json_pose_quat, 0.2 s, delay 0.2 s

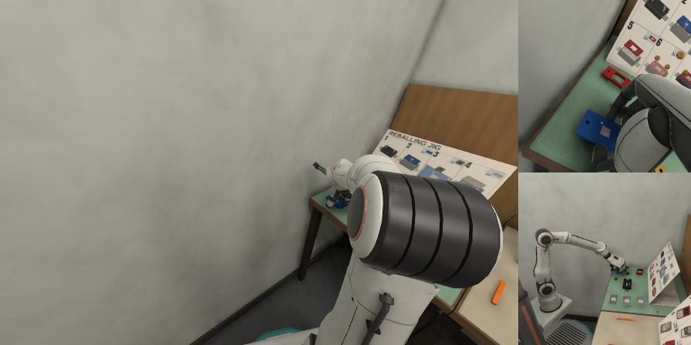R 568 -314 9, 16 5 -99, 37 -93 2, 25, tips 23 34 155, 23 99 157, 9 62 92, -14 58 82, -31 58 74. Base. Camera 29 140 589, 82 -14 -56, -17 -99 0
{"arm": {"position": [0.568, -0.314, 0.009], "rotation": [0.007, -0.978, -0.190, -0.086], "gripper": 0.025, "thumb": [0.023, 0.034, 0.155], "index": [0.023, 0.099, 0.157], "middle": [0.009, 0.062, 0.092], "ring": [-0.014, 0.058, 0.082], "little": [-0.031, 0.058, 0.074]}, "base": [0.000, 0.000, 0.000]}

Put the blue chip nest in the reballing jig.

{"arm": {"position": [0.544, -0.341, 0.060], "rotation": [0.008, -0.978, -0.190, -0.085], "gripper": 0.011, "thumb": [0.025, 0.051, 0.150], "index": [0.026, 0.083, 0.151], "middle": [0.009, 0.063, 0.089], "ring": [-0.015, 0.060, 0.079], "little": [-0.031, 0.059, 0.072]}}
